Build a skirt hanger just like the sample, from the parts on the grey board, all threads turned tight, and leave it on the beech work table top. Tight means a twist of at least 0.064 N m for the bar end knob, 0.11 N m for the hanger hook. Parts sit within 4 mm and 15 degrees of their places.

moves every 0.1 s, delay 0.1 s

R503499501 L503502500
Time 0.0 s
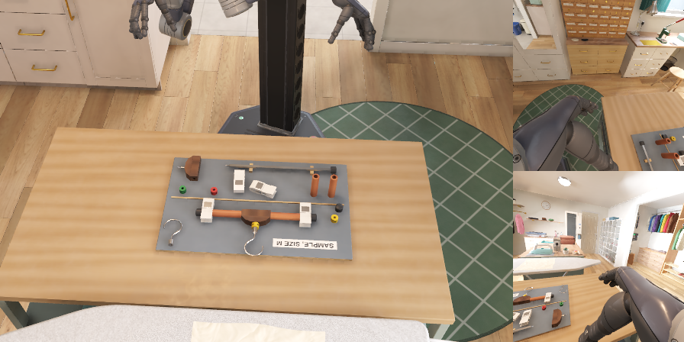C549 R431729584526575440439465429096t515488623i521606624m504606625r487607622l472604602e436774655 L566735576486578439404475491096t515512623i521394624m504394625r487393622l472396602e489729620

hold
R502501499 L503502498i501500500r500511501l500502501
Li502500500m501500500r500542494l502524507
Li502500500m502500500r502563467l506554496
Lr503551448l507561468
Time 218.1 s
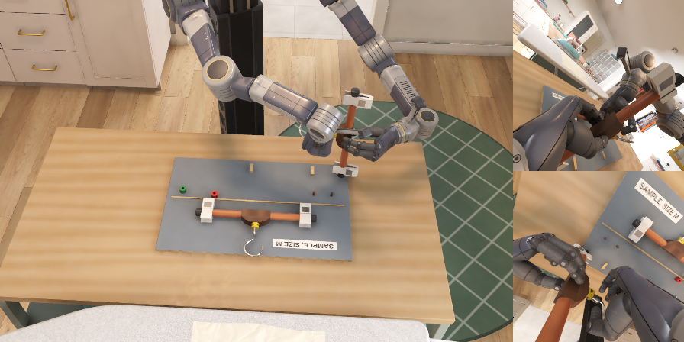C549 R545767520513543589486590459016t517525606i517568608m506543574r490541566l479539559e482725531 L561770517402500520520500598016t515470624i523439625m506439625r490457555l478458550e598768607

R482485486482500505500e460487485
R478486490485500504500
R477489494490500502500
R480493497495500501500
R487496499e468496494
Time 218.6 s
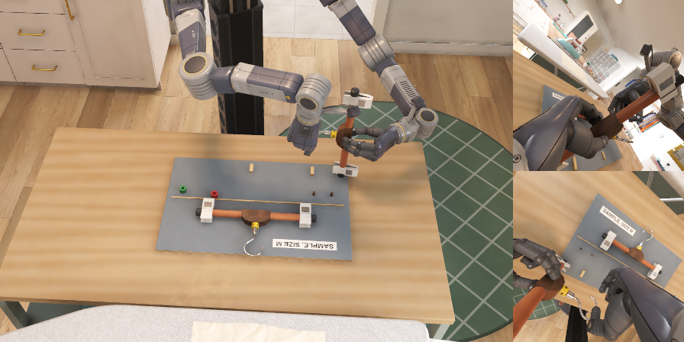C549 R533761514510564576481577439016t517525606i517568608m506543574r490541566l479539559e468720526 L561770517402500520520500598016t515470624i523439625m506439625r490457555l478458550e598768607

R493499501
hold
hold
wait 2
Rt500499501i500501502m500500501
Rt500494509i499509511m499501512
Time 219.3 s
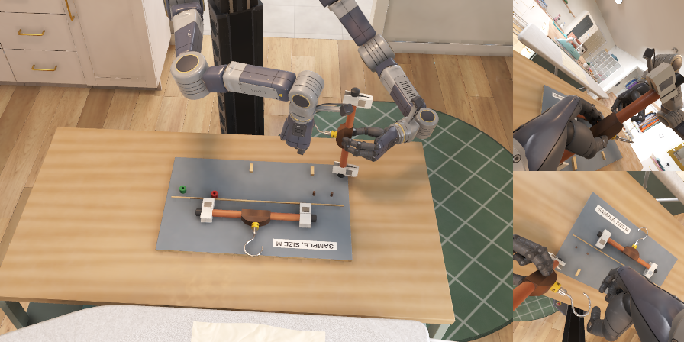C549 R531761515510564577481577439016t517525607i517569608m506543574r490541566l479539559e465719526 L561770517402500520520500598016t515470624i523439625m506439625r490457555l478458550e598769607

Rt500482517i501523517m498509532
Rt501472516i503531513m499538547
Rt499471507i506525504m501559537
Rt499480500i506513500m502552518
Rt497490498i504505499m502526501
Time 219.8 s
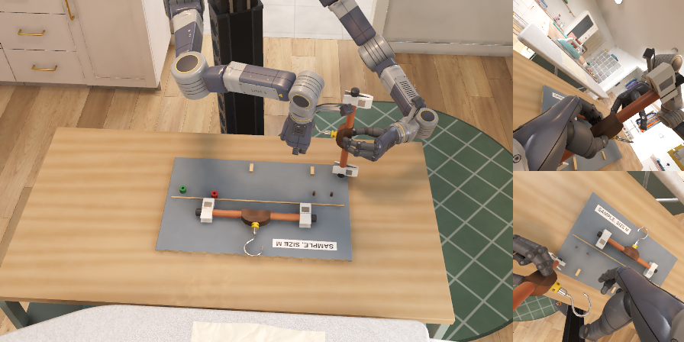C549 R531761515510564577481577439093t517492624i522604624m506596626r490541566l479539559e466719526 L561770517402500520520500598016t515470624i523439625m506439625r490457555l478458550e598769607

Rt498496499i502502500m500510499
Rm500504500
hold
hold
hold
R498499499499499499500t500514502i500492501m500491500 L501501501
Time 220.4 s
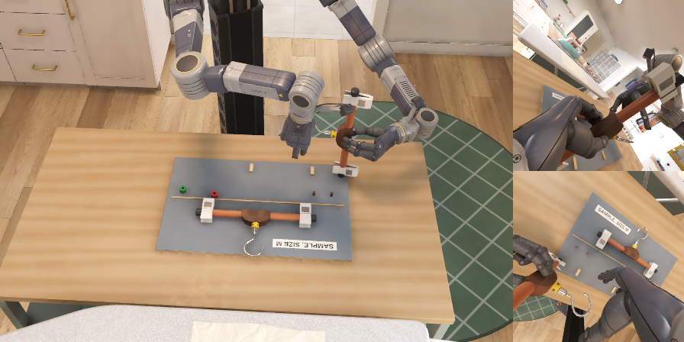C549 R531761515510564577481577439096t515488623i524606624m506607626r490541566l479539559e466719526 L561770517402500520520500598016t515470624i523439625m506439625r490457555l478458550e598769607

R494497497498499497500t500517502i500488501m500488500 L501498501501500500500
R490495496495497493500t500515501i500487501m500489500 L501492501502500500500
R487494496491495488500t500510500i500489500m500489500 L500487502503499500500
R487493497487492482500t500511500i500489500m500488500 L499485506509496499500e505500510
R488493498484491479500t500513500i500490500m500488500 L498486509515494498500t503471488i499511496e508500517
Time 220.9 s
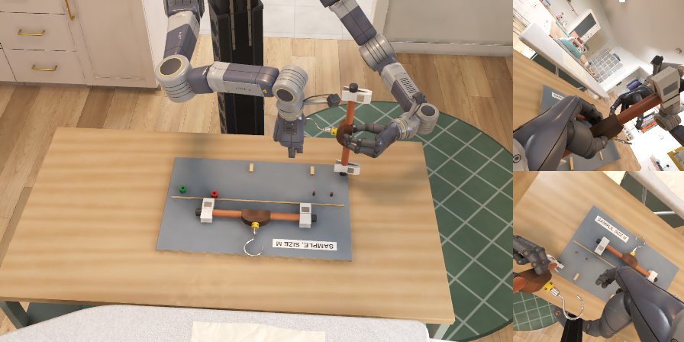C549 R525758512516571569500569428064t515509625i524587626m506589626r490541566l479539559e450721525 L561765517401500517517492598016t513470624i523439625m506439625r490457555l478458550e599769611

R489493499484490477500t500512500i500489500m500488500 L498488512521492498500
R489494500484490477500t500509500i500488500m500488500 L498491513526490498500
R489494500483490477500t500509500i500488500m500488500e442533525 L497492513528489499500
R489494500483490477500t500506500m500491500e446537531 L496492513528490500500
R489494501484490477500t501507498i500495499m500496499r500500499 L496491513528490501500
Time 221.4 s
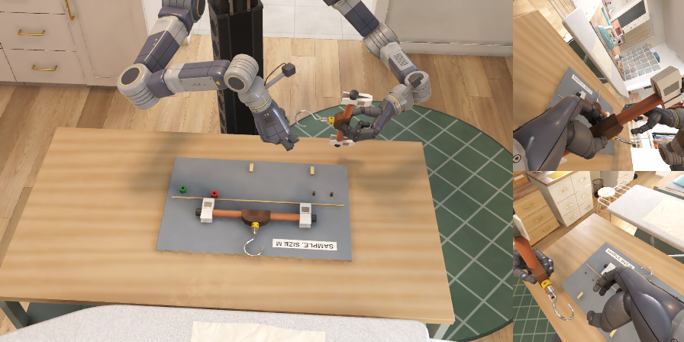C549 R519754510539578549539535415031t515524625i524570626m506570626r490541566l479539559e425735534 L558759523400499499499448585016t513470624i524439625m506438625r490457555l478458550e605768625

R490494503484491477500t500502500i500496500m500497500r500499500 L496491513528490502500t504472489
R490494504484491477500t500505499i500496499m500497499 L496491514529490504500e520476497
R491493504484490477500t501514496i499492498m500492497r500500498l500500498 L496492514529491505500e520473493
R492494504484490478500t500502500i500498500m500498500r500501500l500499500 L496492513528491506500e518473489
R492494505483490478500t501508498i499496499m500496499r500501498l500500499 L496491512528491507500e516474486
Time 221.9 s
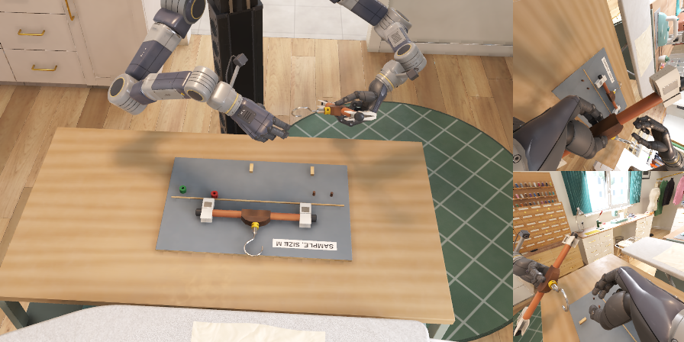C549 R514750511564568536560486421012t516536622i523562624m506563623r490540565l479539558e416759553 L555753529402498479492411545016t514470624i524439625m506438625r490457555l478458550e614758630

R492494506483490477500t499492502i500504501m500503502r500500501l500500501 L496491512528491509500t505472488e514475483
R493494506484490477500i500503501m500501501 L496491512528491510500
R495494506484490477500t499493502m500502501 L496492511527492510500
R496494507483490477500 L496492510527494511500t504472489i498513495
R498495508483490478500 L498494507527496512500
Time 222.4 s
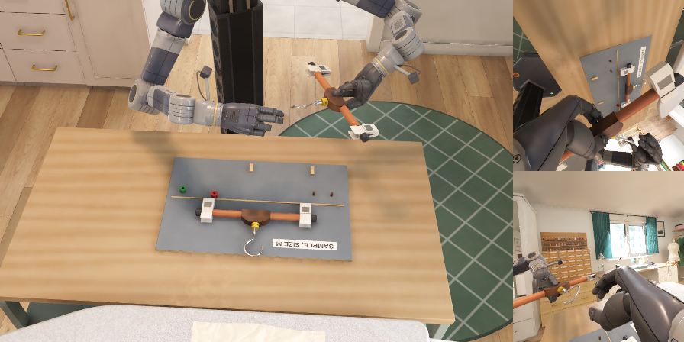C549 R510745513584545531554437444022t515528624i523566626m506565625r490540566l478539559e425777570 L552748535407497462506400494016t515469624i524438625m506438625r490457555l478458550e619749628

R501496508483490478500 L500496505527498512500e504481471
R505498508483490477500 L501497503525500511500e503482470
R508500508483490477500 L501499501522501510500
R512502508484490479500 L501500501515501508500
R514502508486492481500 L501500501509501505500
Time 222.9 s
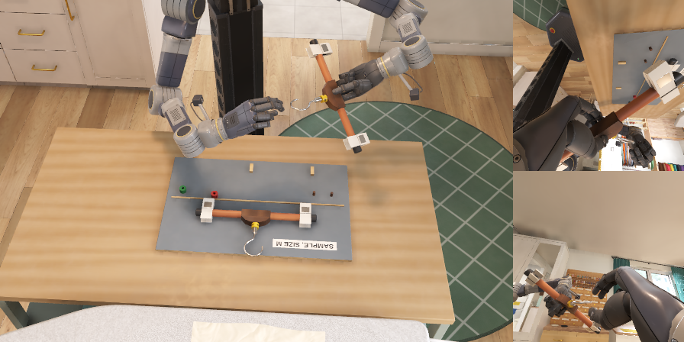C549 R513743517591518538528407477022t515528625i523566626m506565625r490540566l478539559e436782570 L552746536409496460524415454016t516469624i524438625m506438625r490457555l478458550e620745621

R512501507489494486500
R508501505493496492500
R504501503 L501501501500500500500
R502501502499500499500 L501501501
hold
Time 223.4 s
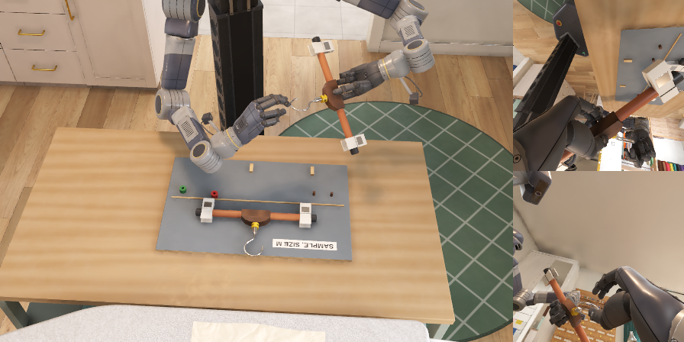C549 R516743519591509542514402489022t515528625i523566626m506565625r490540566l478539559e441781566 L551746536408496460525417450016t516469624i524438625m506438625r490457555l478458550e620745620

hold
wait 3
R502500503
hold
hold
R501501501
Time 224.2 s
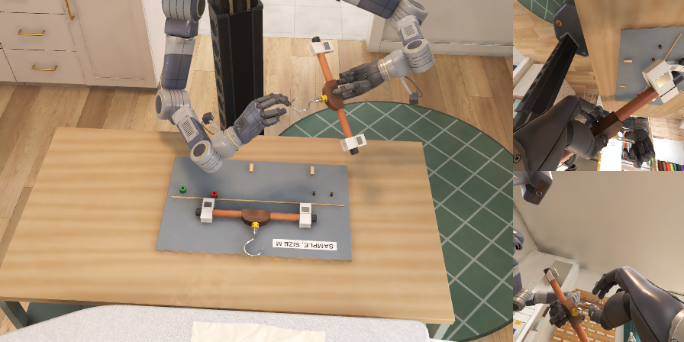C549 R516743519591509541514402489022t515528625i523566626m506565625r490540566l478539559e441781566 L551746536408496460525417450016t516469624i524438625m506438625r490457555l478458550e620745620

Lt502473489m499516492
R503501502e493496497
R506501504500499501500 L502500501499502499500
R511502506 L502500501
R517503509
R519502510501500500500 L501500500499500499500
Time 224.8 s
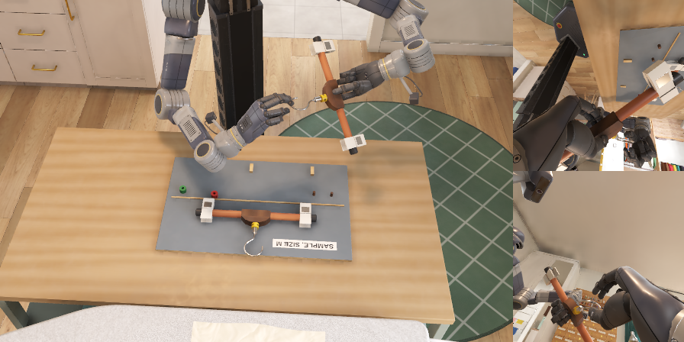C549 R520743521590509542515402490022t515528625i523566626m506565625r490540566l478539559e441781566 L552746536408496462524416451016t516469624i524438625m506439625r490457555l478458550e620744619

R516501508503500501500 L502500501497500498500
R511501506508501504500 L501501501489499495500
R506501503516502508500 L501502501480498491500
R502500502525503512500 L501502502469497486500e501502510
R501499501533503516500e486508527 L502503502460496482500
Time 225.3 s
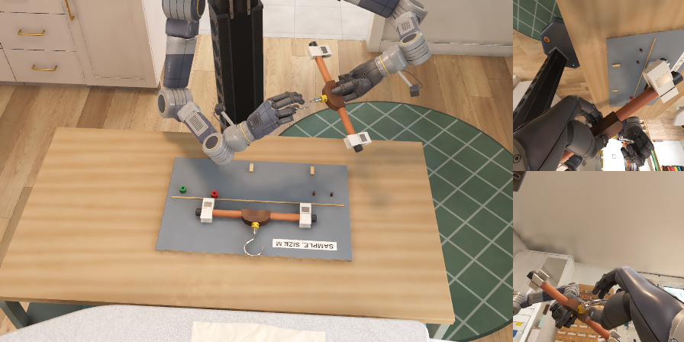C549 R525744523590509542525410466022t515528625i523566626m506565625r490540566l478539559e441784573 L551746535408498460511403479016t516469624i524438625m506439625r490457555l478458550e621746626

R501498501537504518500 L502503502455496479500
R502499500539504519500 L503504501453495478500
R502499499539504518500e479497511 L504504500454495479500e481529523
R502500499537504517500e471491499 L504504500456496479500e475531522
R502501499534504516500 L504504501460496480500e468533518
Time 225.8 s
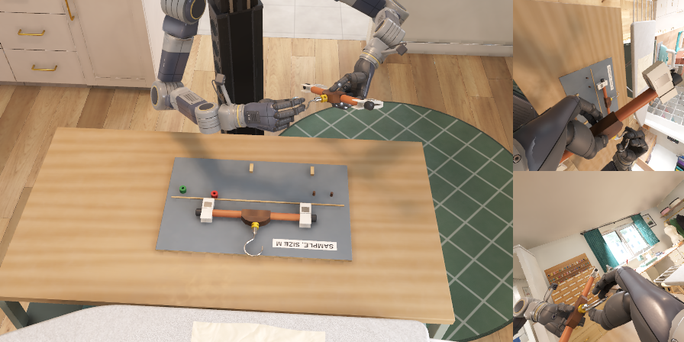C549 R525743523590509542543465417023t514528625i523566626m506565625r490540566l478539559e432784580 L552748535411497455473425560016t516469624i524438625m506439625r490457555l478458550e609764647

R503501499531503515500t501501500 L504504502464496482500t501473489i497514495e467529514
R503501499528503514500 L504504502468497484500e474520509
R503501500526503513500 L504505502471498486500e480514505
R503500500523502511500t502500499 L505506501475498487500e486510500
R503500500520502509500 L505506501478498488500e483513495
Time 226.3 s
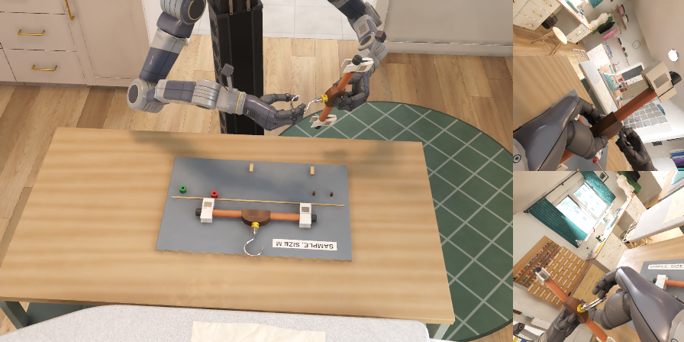C549 R525743522590510542540520411022t515529624i523566626m506565625r490540566l478539559e420773567 L552748534413494452453482587016t515469624i522438625m506439625r490457555l478458550e594774658

R503501500519502509500 L503505501478499490500e469522491
R502501501519502509500t501500500 L502505501478498490500e455527485
R502501501521502510500 L502504500475498488500e448526479
R502501500523503511500t500501500i500498500m500499500 L502502500472498486500
R503501500524503511500t500506499i500496499m500496499r500500498l501500498 L502501500471497486500e453515468
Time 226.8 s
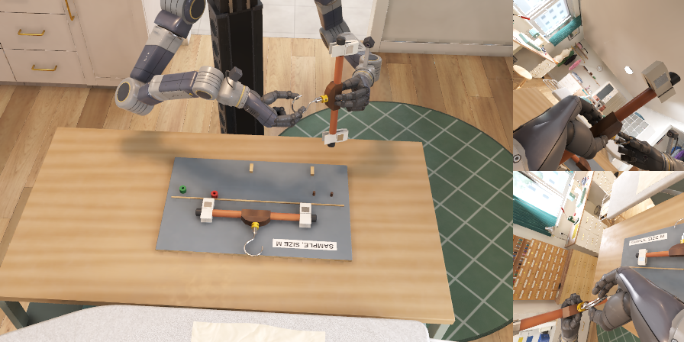C549 R526743522590509542529558424022t515528624i523565626m506566625r490540566l478539559e417762554 L553747534413490453452533581016t515470624i522438625m506439625r490457555l478458550e566787651

R503501501521502510500t500508499i500495499r500500497 L501500501475498488500e467509471
R502501501515501508500t500505499i500498499l501500497 L500501501481499491500
R502501501512501506500t500500501i500501500m500501500r500500497 L500502501485499493500
R502501501512502506500t500498500m500501500r500500497l500500498 L501501502485498494500
R502501502512501506500t500498500r500501498l500501498 L502500502485498493500
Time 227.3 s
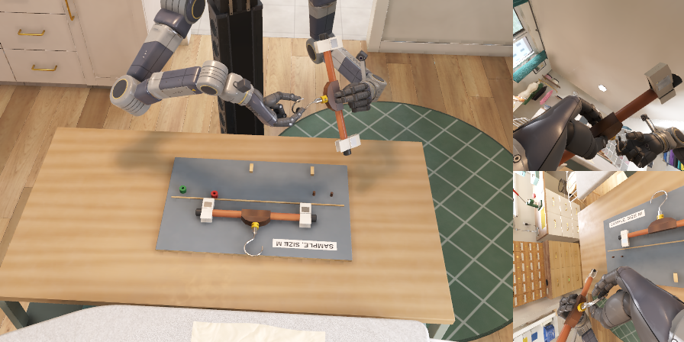C549 R526743521590509542517582445015t515533624i523563625m506563625r490540562l479539556e418753546 L552747533412487454458568561016t515470624i522439625m506439625r490457555l478458550e562789642

R501502501512501506500t500498500i500502500m500501500l500501500 L501500501485498493500i499512495
R502502500516502508500r500501501l500500501e493490498 L501500500480498491500
R502502500525503512500t500498501r500500502 L501500501470498486500
R502502501532503515500r500500502l500499502 L502498501461497482500
R502502501536503517500m500501501r500500502e505482489 L502497500456495481500e531485451
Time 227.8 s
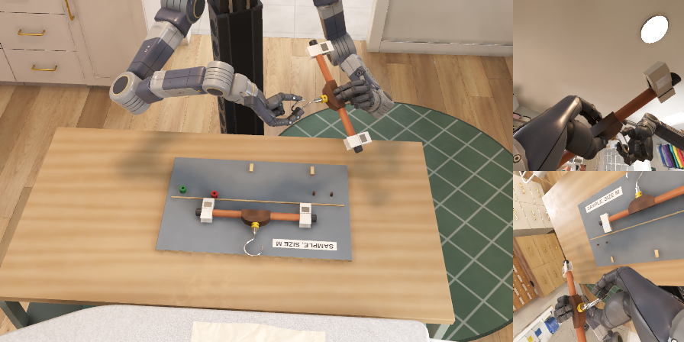C549 R526743521590509542498598483019t514530624i523564625m506564625r490541562l478539556e422744538 L553747533411486457476595519016t515470624i522439625m506439625r490457555l478458550e579785633

R501503501536503517500t501499500 L501497500455495480500e516486446
R500502501531503515500r500500501l501500501e502485494 L499498501461497482500e505487450
R500501502523502511500 L499499502470498487500
R501501502512501506500r500500501 L500499502483499494500
Rl500500501
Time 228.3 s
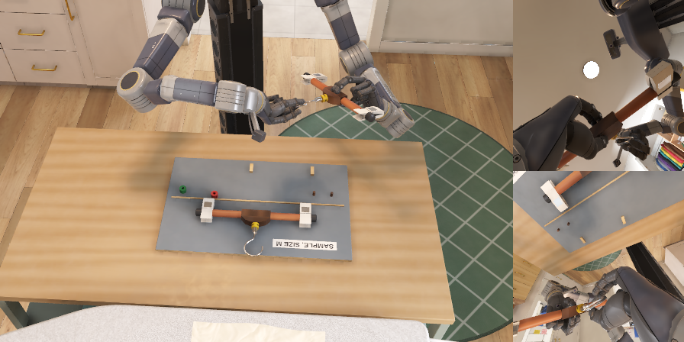C549 R526744521590509542476592532021t514528624i523564625m506565625r490541564l479539558e429736532 L553746533409485460503591458016t515470624i522439625m506439625r490457555l478458550e585779613

hold
hold
hold
L501501501500500500500
hold
R501501500 L501500501t500472489i499512496
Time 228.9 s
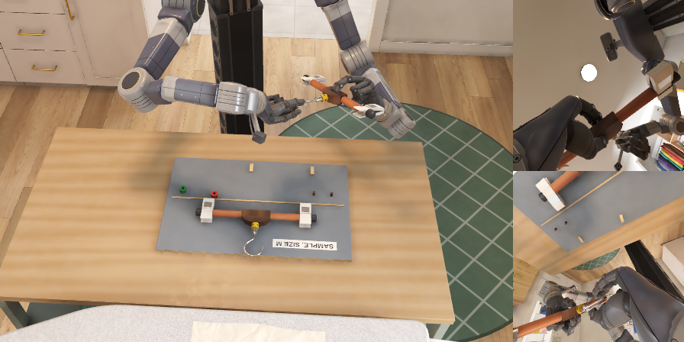C549 R526744521590509542476592532021t515528624i523564625m506565625r490541565l479539559e429736532 L553746534409485460503591458016t515470624i522439625m506439624r490457555l478458550e585779613

hold
R501501501
hold
hold
R501501501499500500500 L502501501501500501500
R499500501494500497500 L501502501506501504500
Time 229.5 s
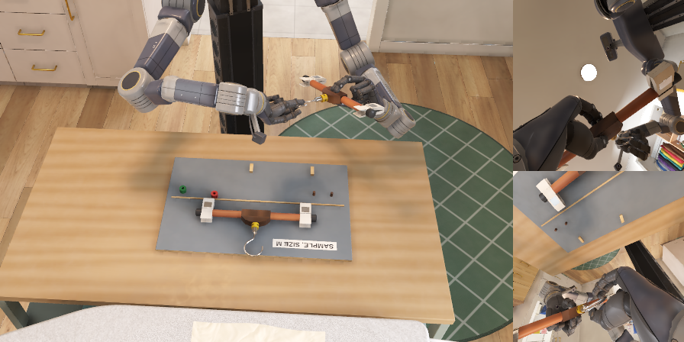C549 R526744521590509542476592532021t515528624i523564625m506565625r490541565l479539559e429736532 L553745533409485460503591458016t515470624i523439625m506439625r490457555l478458550e585779613

R495499500487499494500 L501502501513502507500e485509506
R483498494478498490500i500501501m500501500r500499501l500500501 L500502501524503512500
R474497489472497487500e459514526 L500502501533504516500
R481497493472497487500e464516527 L501502502534504516500
R495498499473498488500e474520525 L501502502533503515500
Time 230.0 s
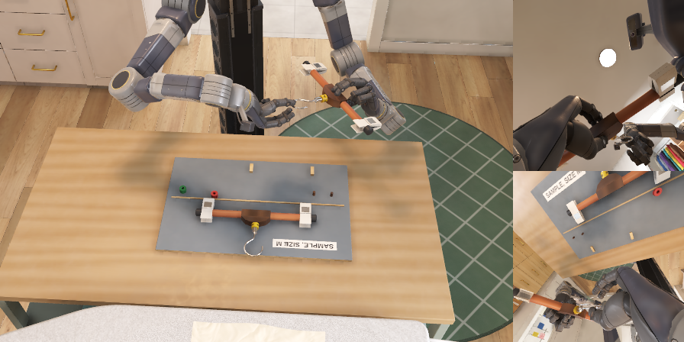C549 R517743517590508542492600496022t515529624i523566626m506566625r490540566l478539560e417740539 L552746533411484458483599499016t514470624i523439625m506439624r490457555l478458550e573786626

R503500501470498487500e479528528 L502503502537503517500
R503500501466497485500 L502503503541504520500
R501499502466497485500 L501501503541504520500
R500500502469497486500e489537539 L500500503538504518500
R501500502470497486500 L501500503536503517500
